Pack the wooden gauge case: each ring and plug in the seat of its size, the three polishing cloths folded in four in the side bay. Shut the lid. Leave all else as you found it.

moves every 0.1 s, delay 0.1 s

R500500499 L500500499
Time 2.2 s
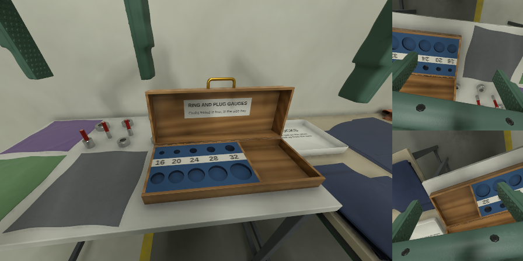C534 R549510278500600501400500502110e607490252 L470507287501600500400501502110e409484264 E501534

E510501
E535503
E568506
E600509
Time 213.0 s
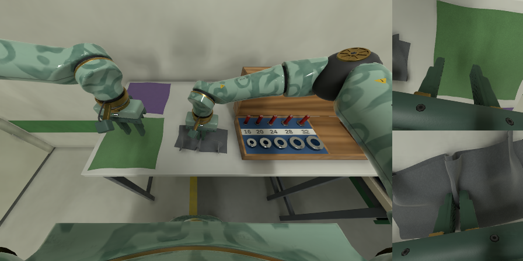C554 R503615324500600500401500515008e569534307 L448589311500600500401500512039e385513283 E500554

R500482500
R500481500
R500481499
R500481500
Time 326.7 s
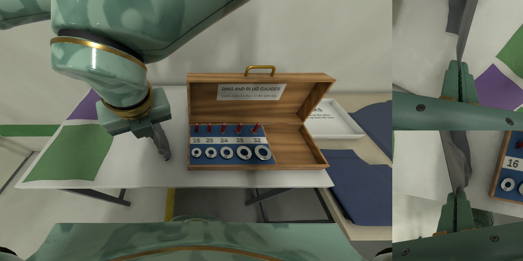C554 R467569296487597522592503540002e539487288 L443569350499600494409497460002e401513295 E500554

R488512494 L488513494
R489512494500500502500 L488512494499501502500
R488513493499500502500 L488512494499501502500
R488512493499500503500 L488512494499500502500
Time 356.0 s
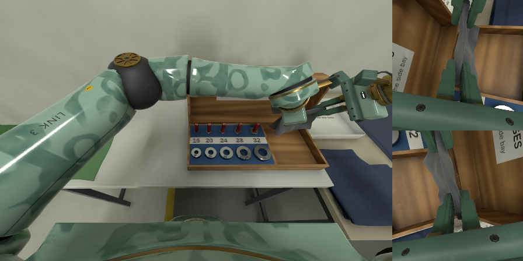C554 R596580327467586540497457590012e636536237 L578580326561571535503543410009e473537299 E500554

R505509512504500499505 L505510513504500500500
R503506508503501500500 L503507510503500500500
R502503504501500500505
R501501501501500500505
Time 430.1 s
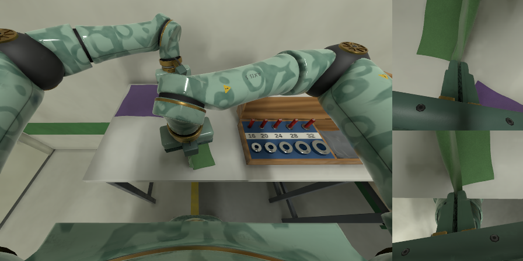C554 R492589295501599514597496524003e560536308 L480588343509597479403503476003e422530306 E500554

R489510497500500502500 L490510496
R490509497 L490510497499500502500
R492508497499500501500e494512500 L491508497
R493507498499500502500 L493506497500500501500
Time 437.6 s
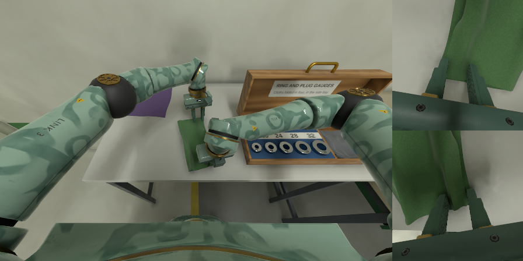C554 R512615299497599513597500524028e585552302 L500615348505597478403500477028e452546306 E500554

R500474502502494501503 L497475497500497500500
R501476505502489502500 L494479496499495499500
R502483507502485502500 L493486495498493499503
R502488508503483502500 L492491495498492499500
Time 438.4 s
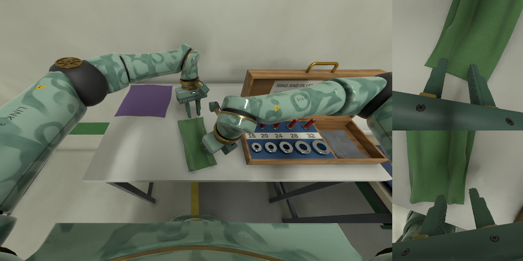C554 R514602304487598516581501559034e592542300 L495604344511597477409501458031e437540308 E500554

L485494489498485498504
L482494488497484498500
L482493488497483498500
L483493488497483498500
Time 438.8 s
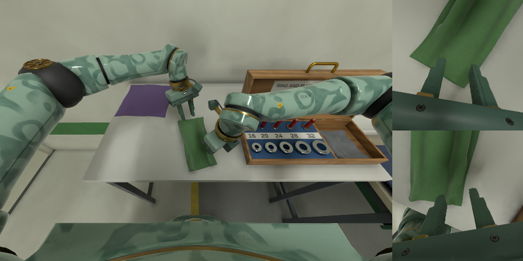C554 R514602305486598516579501561034e593542300 L488602340520595478421502438035e422541306 E500554

R501499500500499501500 L484493488497484498503
R500498501501496501500 L485494489497485498500
R501497502502493501503 L487495491497487498500
R501496505502489501500 L490496492498489498500
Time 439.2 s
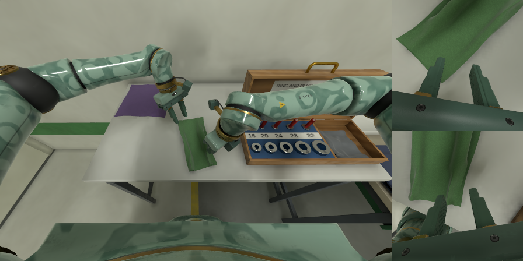C554 R514601306484597516576501565037e594541299 L481599335527594479437501422038e410542302 E500554

R501495507502486502500 L493497493499491499500
R500494508502484503500 L494497493499491499500
R500494508502483503503 L496497493498490498503
R500495508503483503500 L497498493498490497500
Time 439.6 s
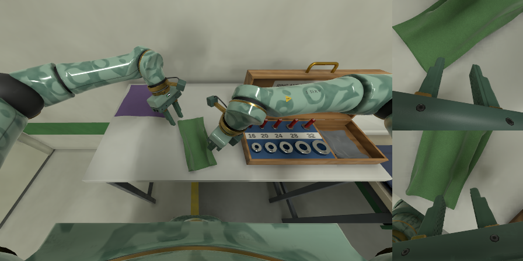C554 R514599309477596515559502581040e598540297 L479598332532593482449501414041e403544299 E500554

R499496509502484503500 L498499492499489498500
R498497509502484503500 L499498492499488498500
R497497509502484504503 L500499491499488497503
R496498509502483504500 L502499490499487496500
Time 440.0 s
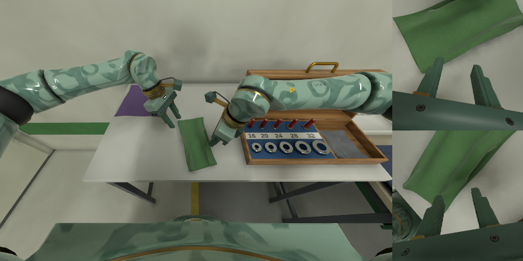C554 R513598313470595511538501593043e601540296 L478598329538591487465501406044e397546296 E500554

R496499510501483504500 L503499490499486496500
R495500510501484504500 L504500490499485496500
R495500510501484504504 L505500489499484496503
R494500510501484503500 L506500488500484495500
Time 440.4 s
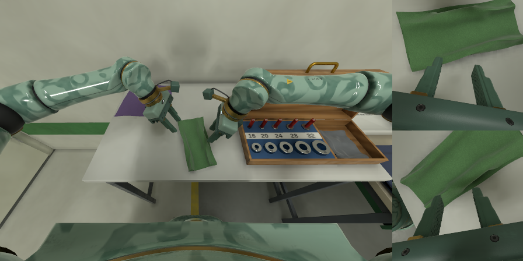C554 R511598317463593504514501599047e601541296 L480598325545589495486501401047e392550292 E500554

R494500510501484503500 L506500488500484495500
R494500510501484504500 L506500489499484496500
R495500509500485504500 L505500490499485496503
R496501508500487503500 L505501491500487496500
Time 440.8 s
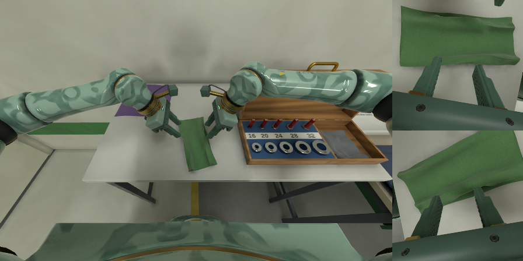C554 R509598321459591495490501599047e598542297 L482598321551586506510501400050e388554288 E500554

R496501506501489502503 L504501492500489497500
R497500505501493502500 L503500494499492498500
R498500503500495502500 L502499496500494498500
R500500501500497501500
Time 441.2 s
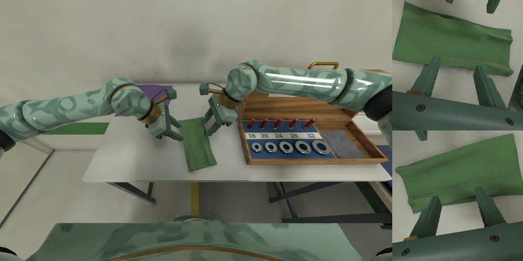C554 R507598324457590490477500597050e596543298 L483598318553584513523500403050e387556286 E500554

R500499500
hold
hold
R500503500500500500504 L502503500500500500505
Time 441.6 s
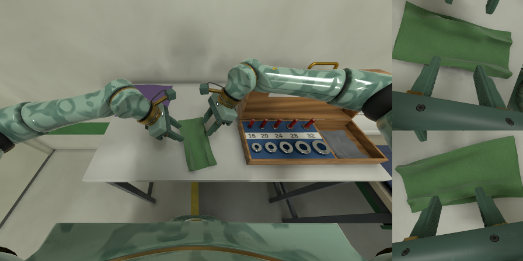C554 R507598324457590490476500597050e596543298 L483598318553584513524500403050e387556286 E500554

R499507499500500500513 L504507500500500500515
R498512499 L506512501
R498515499500501499511 L508515502500501500509
R498518499 L509517502
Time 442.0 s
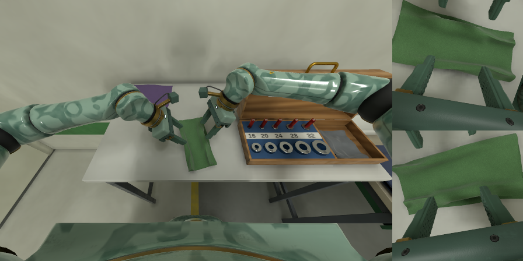C554 R507603324458590490477500597074e595545299 L486603319553584513523500403074e389559287 E500554

R497519500500500500506 L509518501500500500506
R497519499 L507518501500500500500
R498519499 L506518501
R499517499500501500500 L503516500
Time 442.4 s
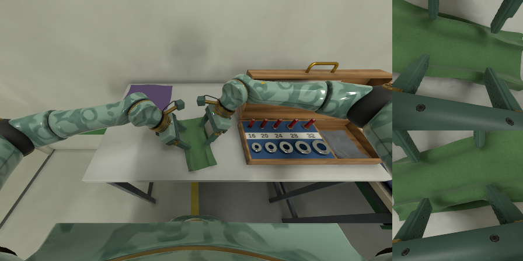C554 R506611324458590490477500597080e593549299 L489611320553584512523500403080e393563288 E500554

R500514499 L501513499
R500509500 L500510499
R500507500 L500507500
hold
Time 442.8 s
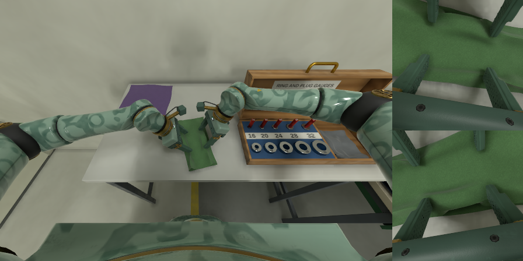C554 R506616324458590490478500597080e592552298 L489616320553584512523500403080e393566287 E500554

hold
hold
hold
R500500499 L500500499
R500501499 L500502499
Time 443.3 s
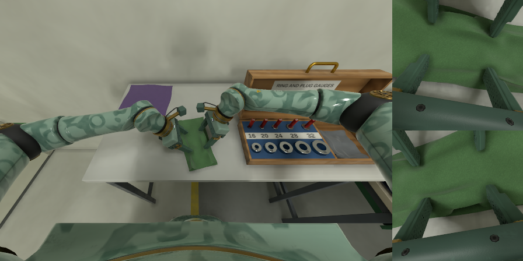C554 R506617324458590490478500597080e592552298 L489616320553584512523500403080e393566287 E500554

R501502499
R501502500 L500502500
R500502500500500500496 L500503500500500500497
hold
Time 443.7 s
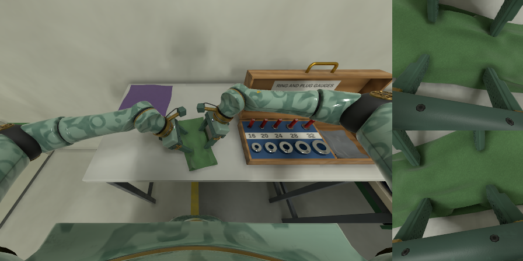C554 R506617324457590490477500597079e593553299 L489617320553584513523500403077e393566287 E500554

hold
R500503499
R500503499500500500496 L500502500499500500496
R501502499
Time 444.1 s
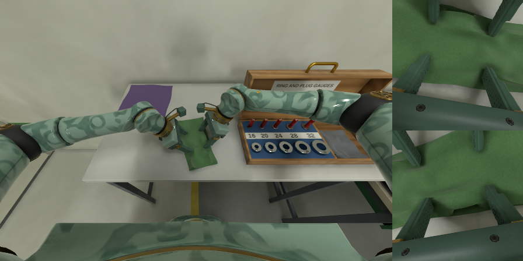C554 R506617324457590491478499597073e593553299 L489617320553584512523500403073e393566287 E500554

hold
hold
R500503500499500499496 L500502499500500501496
hold
R500502499500500500497 L500503499499500500497
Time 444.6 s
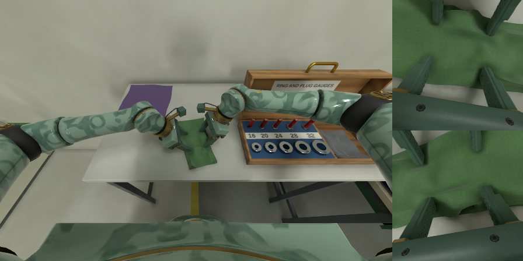C554 R506617324457590490477500597069e592553299 L489617320553584513523501403069e393566287 E500554

R500502499500500500490 L500503500499500500500
R500502499500500499496 L500502500499500501496
hold
R500503500 L500502500500500500497
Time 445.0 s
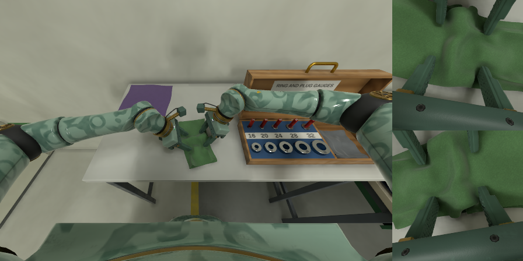C554 R506617324458590491477499597062e592552299 L489617320553584512523500403063e393566287 E500554

L500503499
R501502500499500500496 L500503499499500500496
hold
R500503500500500500497 L500502500500500501497
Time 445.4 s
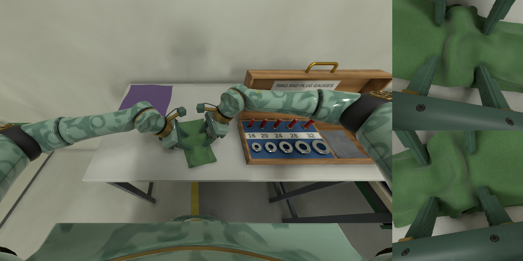C554 R506617324457590490477500597058e593553299 L489617320553584512523500403057e393566287 E500554

hold
R500502499 L500502500499500500500
L500503500
R500503499499500500496 L500503500500500500496
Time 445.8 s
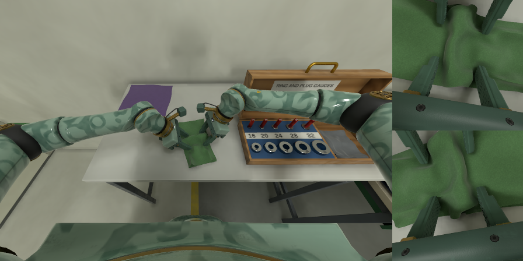C554 R506617324457590491477499597055e593553299 L489617320553584512522500403054e393566287 E500554

hold
R500502499500500500496 L500502499499500501497
hold
L500503500
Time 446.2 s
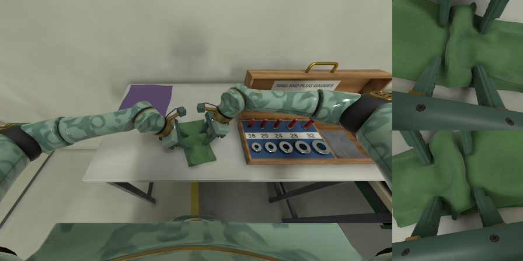C554 R506617324457590491477499597048e593553298 L489617320553584512522500403048e393566287 E500554

R500503500
R500503500500500499496 L500502500500500500496
hold
R500503499499500500497 L500503500499500500497
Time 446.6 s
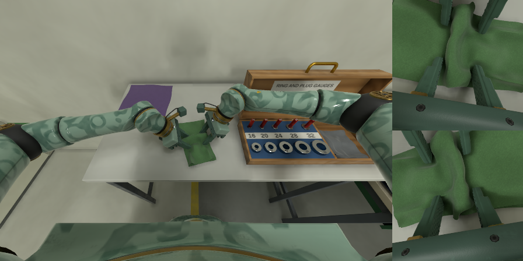C554 R506617324457590491477499597044e592553299 L489617320553584512522500403044e393566287 E500554

hold
R501502499
hold
R500503500500500499496 L500502499500500501496
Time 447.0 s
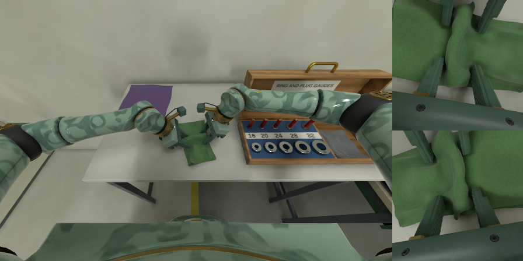C554 R506617324457590490477500597041e593553298 L489617320553584512522500402041e393566287 E500554

hold
R500502499500500500496 L500503499499500500496
hold
R500503500
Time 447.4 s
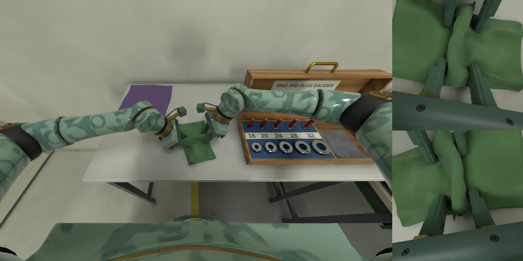C554 R506617324457590491477499597033e593553298 L489617320553584512522500402034e393566287 E500554

hold
R500503500500500499496 L500502500500499500496
hold
R500502499500500500497 L500503500500500501497
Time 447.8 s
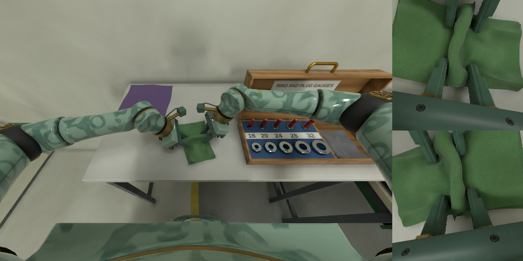C554 R506617324458590491477499597030e592552299 L489617320553584513523500403030e393566287 E500554

hold
hold
R500503500 L500502500499500500500
R500503500499500500496 L500502500499500500496
L500503500
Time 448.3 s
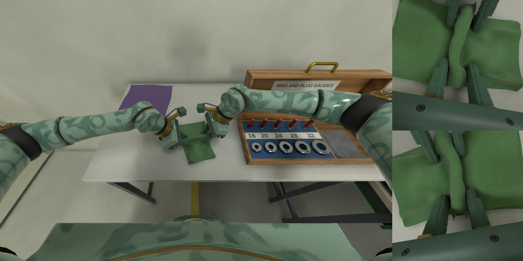C554 R506617324457590491477499597024e593553299 L489617320553584512522500403023e393566287 E500554

R501503499500500499496 L500503500500500500496
hold
R500502499
hold
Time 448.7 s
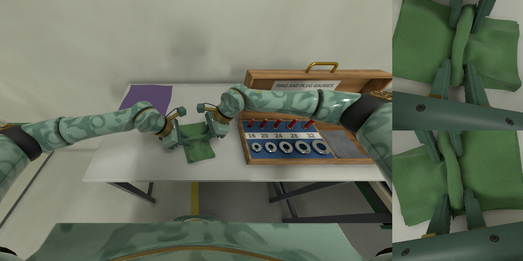C554 R506617324458590491477499597020e593553299 L489617320554584512522500403020e393566287 E500554

R500503500499500500496 L500502499499500501496
hold
R501502500500500500496 L500503500500500501496
hold
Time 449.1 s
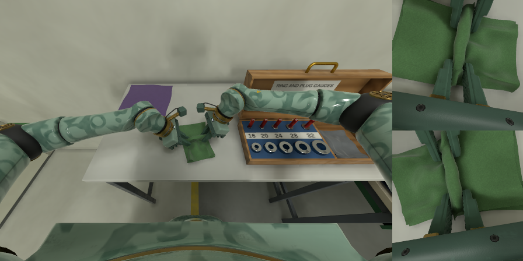C554 R506617324457590490477500597014e593553299 L489617320553584512522500403014e393566287 E500554

hold
R500503499
R500503499500500499496 L500503500499500500496
hold
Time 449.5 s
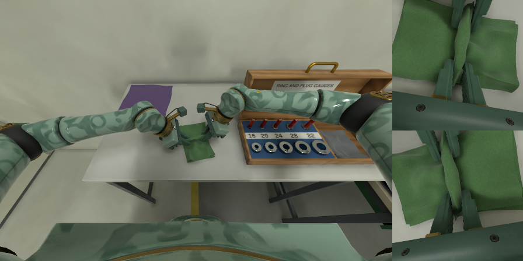C554 R506617324457590491477499597011e593553299 L490617320553584512522500402013e393566287 E500554

R500503500499500500497 L499502500
hold
R501502499500500500497 L500503500500499500497
L500503499500499500497
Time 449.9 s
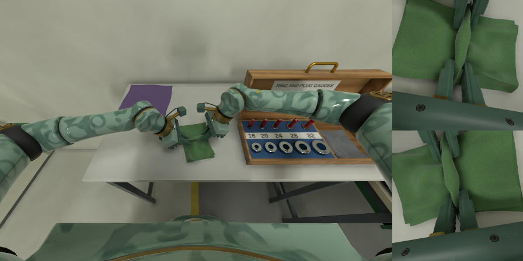C554 R506617324457590490477500597005e593553298 L490617320553584512522500403012e393566287 E500554

L500503499500500501497
R500503500
L499502500499500501497
R501503499500500499506
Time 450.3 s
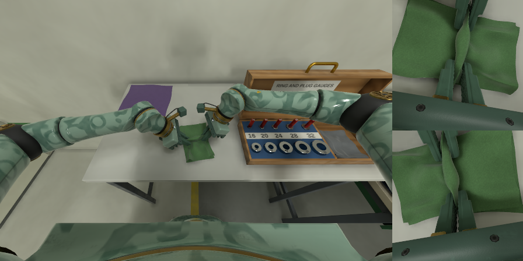C554 R506617324457590490477499597005e593553299 L489617320553584512522500403011e393566287 E500554

L500503500
L500503500500500500500
hold
hold
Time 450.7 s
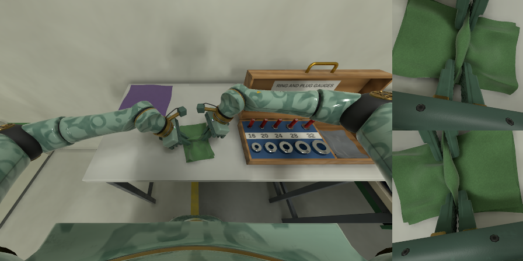C554 R506617324457590491477499597005e593553299 L490617320553584512522500403011e393566287 E500554

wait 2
R500499500499500500507 L500499500
R499495500 L500495500
R499489500 L501489500
R500483499 L500483499500500500497
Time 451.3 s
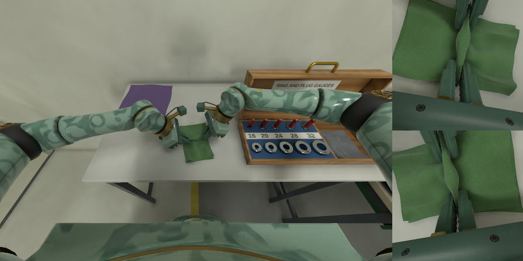C554 R505615324457590490477500597005e593551298 L490615320553584512523500403008e393565287 E500554

R501481499 L500481499
R500481499500501500500 L500481499
R500481498 L501481499500501500500
R501481497500501500500 L501481498
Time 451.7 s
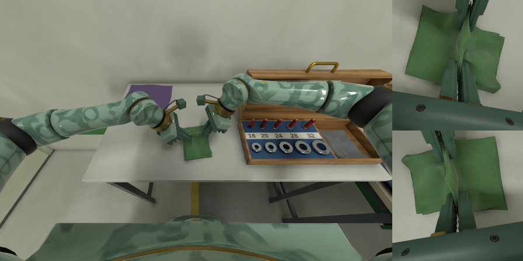C554 R506607323457590491478500598005e594547299 L490607319553584512522500402004e393561288 E500554

R502480496500502500500 L502481497500502500500
R502481495 L502481496500502500500
R502481494500502500500 L502481496500503500507
R502481494500503500500 L502481496500503500500
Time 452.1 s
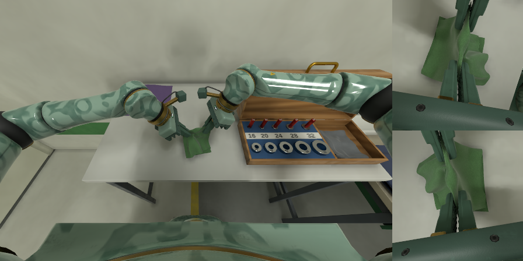C554 R506598322457590492481499598005e596543298 L490598318553584510519500402004e393557290 E500554

R502481493500503500500 L503481495500503500500
R503481493499503500500 L503481495500503500500
R503482494499503500500 L503482495500503500500
R502482494500503499500 L502482495500503500500
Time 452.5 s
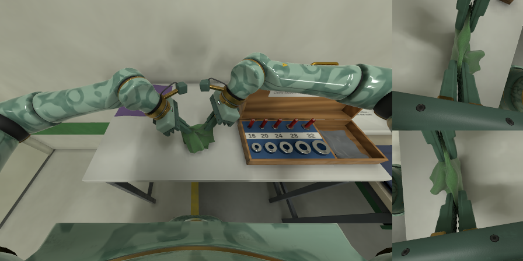C554 R508591319457590494486500599005e599539297 L492591316554584508515500401005e393553292 E500554

R502481493500503499500 L502482495500503500500
R502481493500502500500 L502481495500503500500
R503482493500502500500 L503481495499503500500
R503482494500503500500 L503482495500503500500
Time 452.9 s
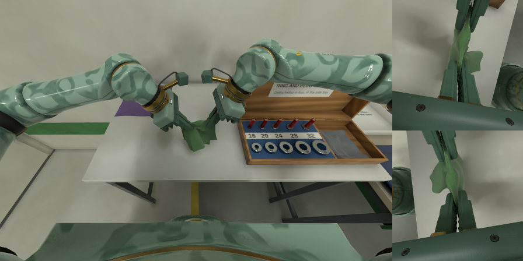C554 R509583316457590496490500599005e601535296 L493582314554584505511500401005e394549293 E500554

R502482494500503500500 L502483495500503500500
R502483494500503500500 L502483495500503500500
R502485494 L502485496
R502487495500502500500 L502487497500502500500
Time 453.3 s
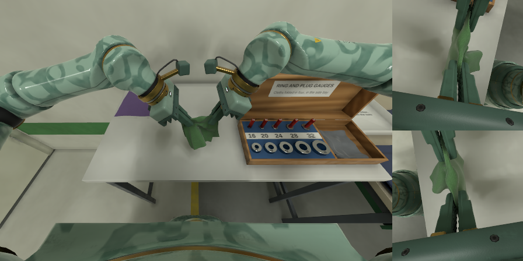C554 R510576314457590498494499600005e602532295 L494576312554584504507500400005e395545295 E500554

R501490497 L502490497500502500500
R500493497 L501494498
L500496499
hold
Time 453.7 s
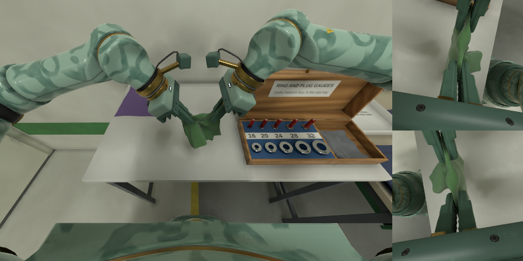C554 R510573313457590498495499600005e603530294 L494573312554584503505500400005e396544295 E500554

hold
hold
hold
hold
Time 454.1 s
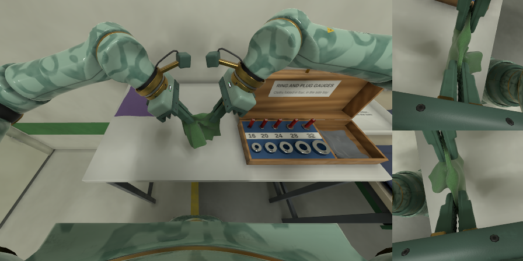C554 R510573313457590498495500600005e603530294 L494572312554584503505500400005e396544295 E500554

hold
hold
hold
hold
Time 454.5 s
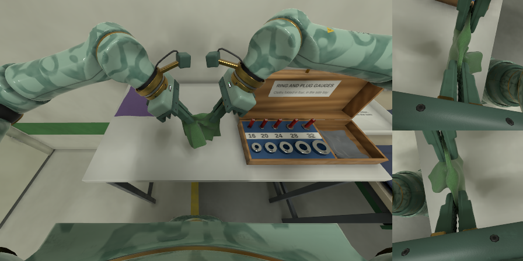C554 R510573313457590498495499600005e603530294 L494572312554584503505500400005e396544295 E500554

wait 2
R501499500
R503499500502500501500 L499500499502501500500
R505499500504500501500 L499500500504501500500
R505499500506501501500 L501499500507501501500
R504499500508501501500 L502499500509501501500
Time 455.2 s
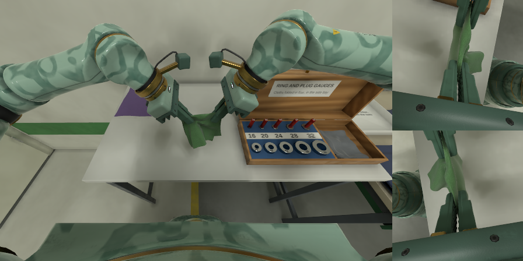C554 R511572313456590503495494600005e605530292 L494572312554584507504505400005e395543295 E500554

R504499501510501500500 L503499500510501500500
R505499501511501500500 L503499501510501500500
R504499500511501500500 L503499501511500501500
R505499500510501500500 L504499501511500501500
